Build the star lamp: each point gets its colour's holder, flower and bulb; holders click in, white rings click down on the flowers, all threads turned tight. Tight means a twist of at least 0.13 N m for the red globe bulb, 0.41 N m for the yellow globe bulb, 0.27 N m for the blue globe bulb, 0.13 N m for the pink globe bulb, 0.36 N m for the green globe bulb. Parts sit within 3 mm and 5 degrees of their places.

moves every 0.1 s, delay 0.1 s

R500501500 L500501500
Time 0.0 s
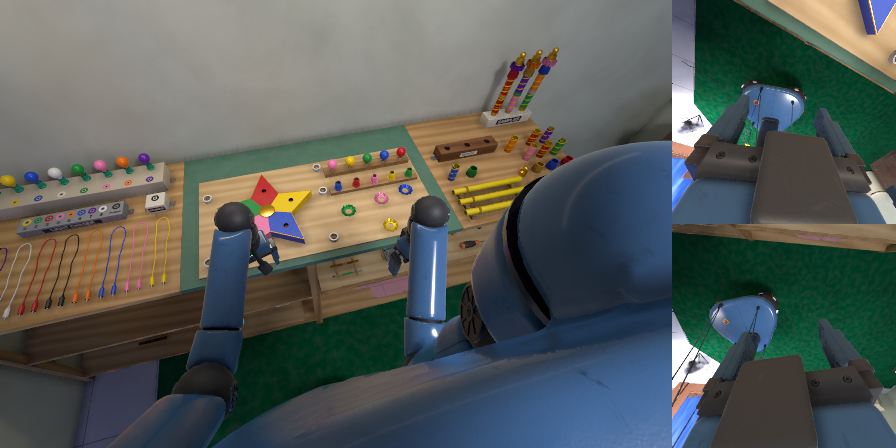C557 R550695341500600500588500548094e541660265 L448695337500600500588500548094e447648258

B501499500
B505497502
B510494504
B515491505
B519488506
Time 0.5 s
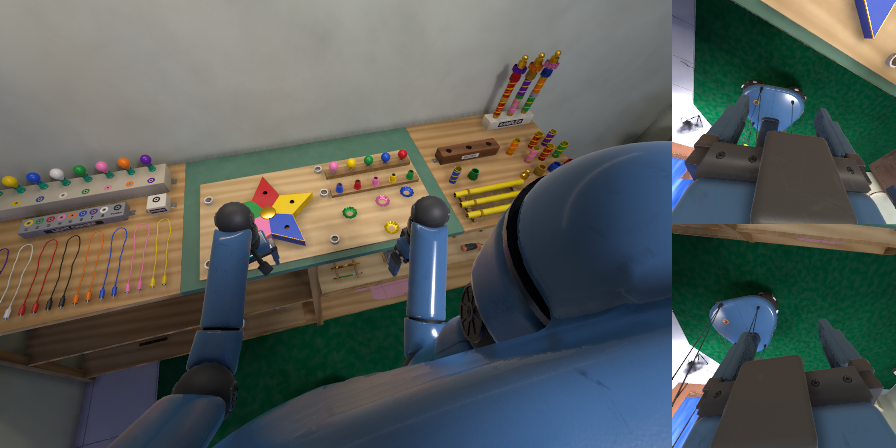C557 R550695342500600500588500548094e541660266 L448695338500600500588500548094e447648259

B523485507
B527483509
B530481510
B533480511
B534478512
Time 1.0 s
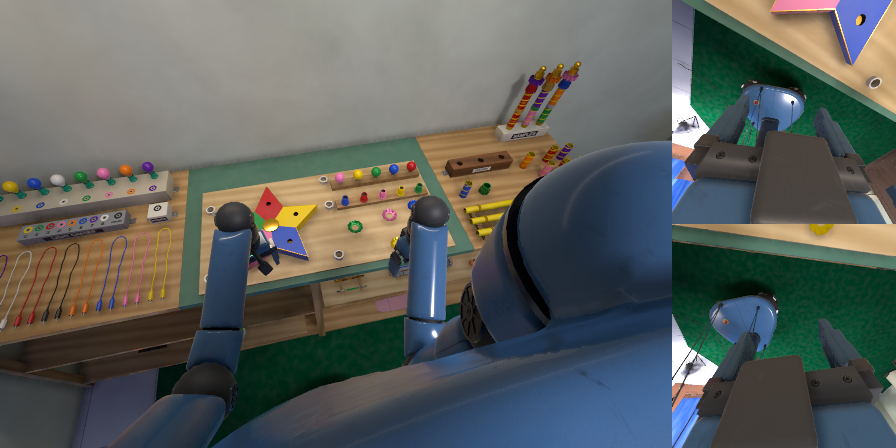C557 R549695341500600500588500548094e541660265 L447695337500600500588500548094e447648258

B536478512
B537477512
B537477512
B536477513
B535478512
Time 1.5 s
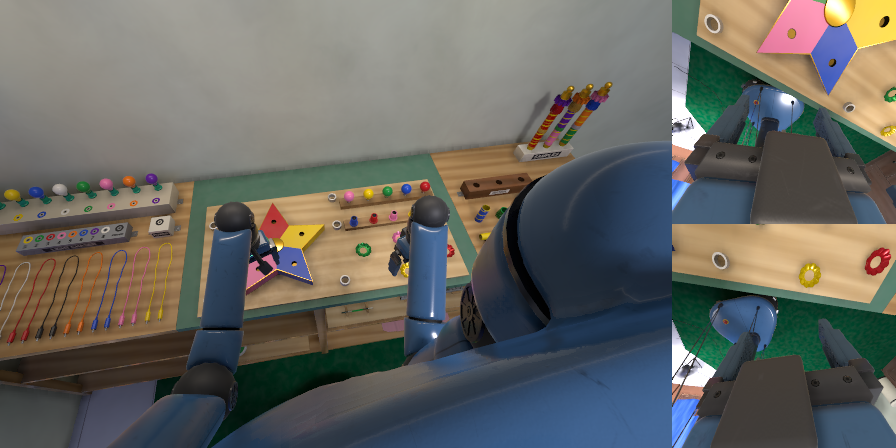C557 R550695341500600500588500548094e541660265 L448695337500600500588500548094e447648258

B534479511
B531481510
B528482510
B525484509
B521487507
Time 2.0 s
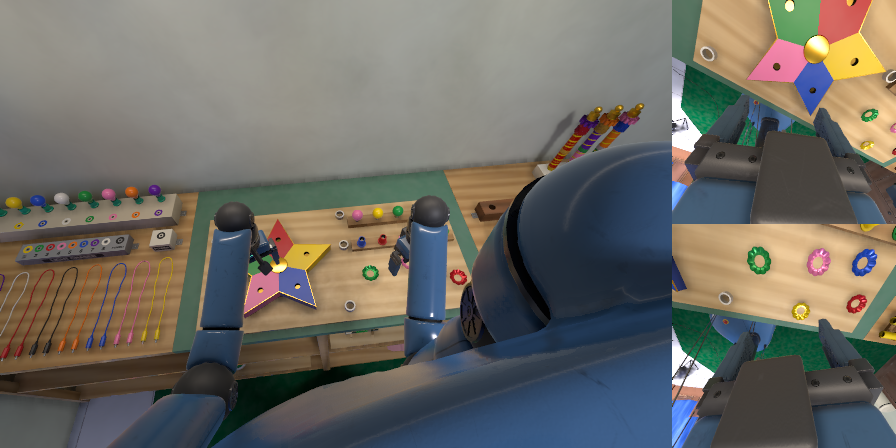C557 R550695341500600500588500548094e541660264 L448695337500600500588500548094e447648257

B517490505
B512492504
B508495503
hold
hold
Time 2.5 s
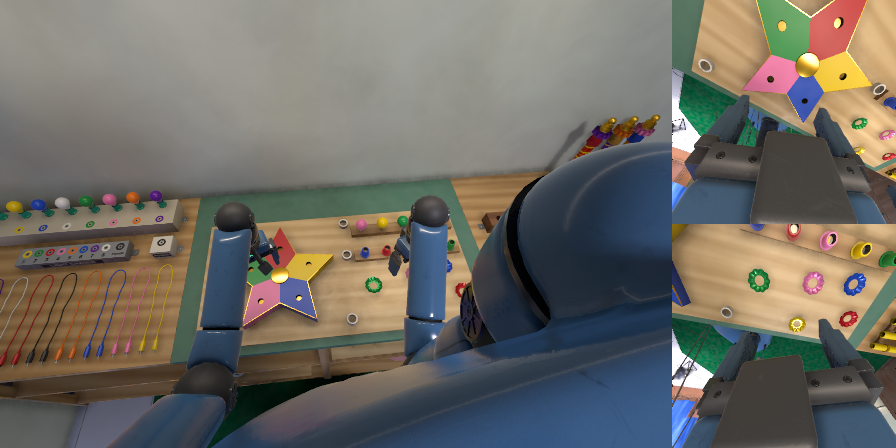C557 R550695341500600500588500548094e541660264 L448695337500600500588500548094e447648257

hold
R496496504501500500469
R492493512502500500500
R486494520502500500500
R481496526502500500500
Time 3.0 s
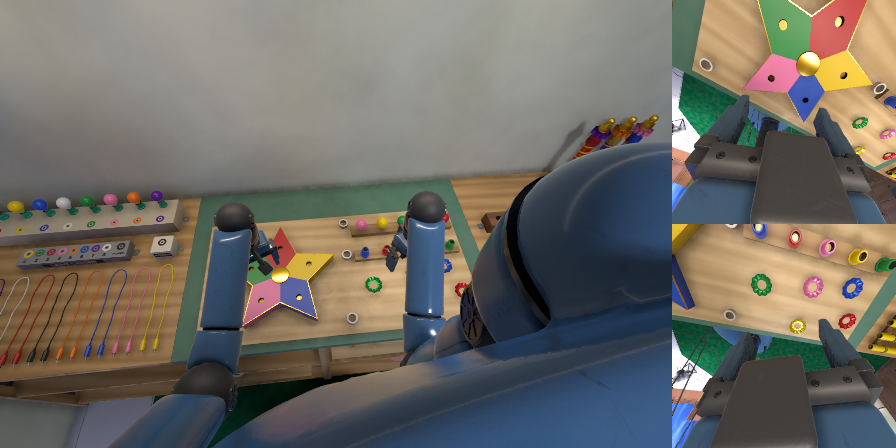C557 R546692346500600502588499548094e541660269 L448695337500600500588500548094e447648258

R476499532
R473501535499500500500
R471504536498500501500
R472507536498500501500
R476510531
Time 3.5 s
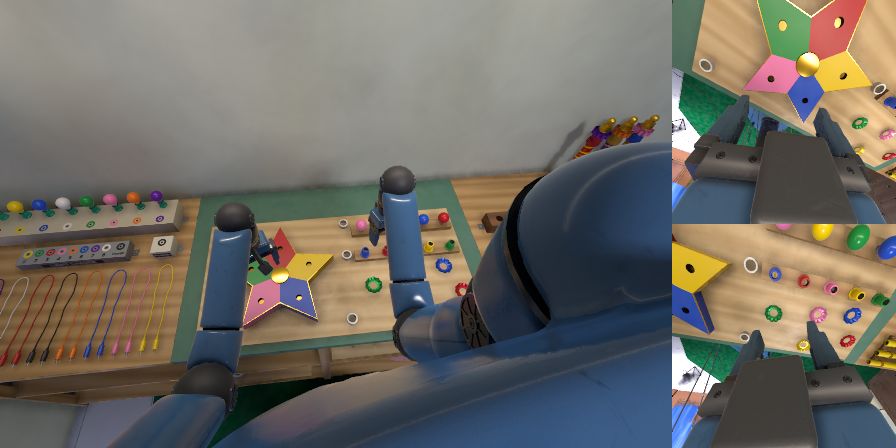C557 R531694365500600500588500548063e539657288 L448695337500600500588500548094e447648258

R481511525
R488512515
R493510508
R497506503
hold
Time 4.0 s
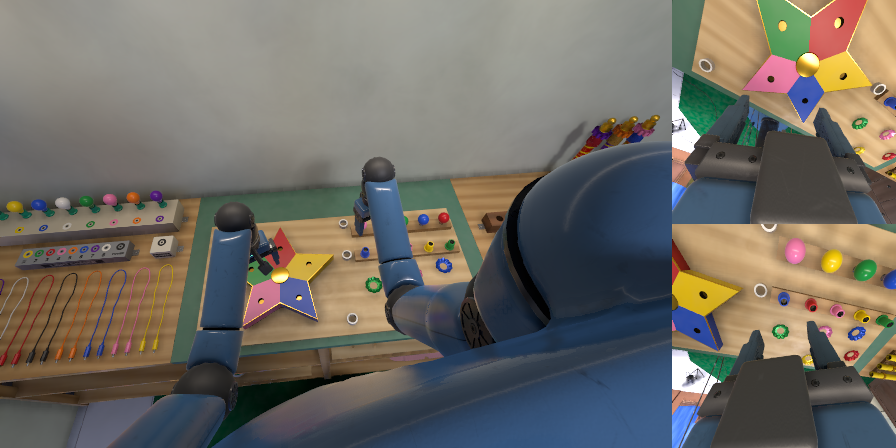C557 R525698373500600500588500548063e537654295 L448695337500600500588500548094e447648258

hold
hold
hold
hold
R500502500
hold
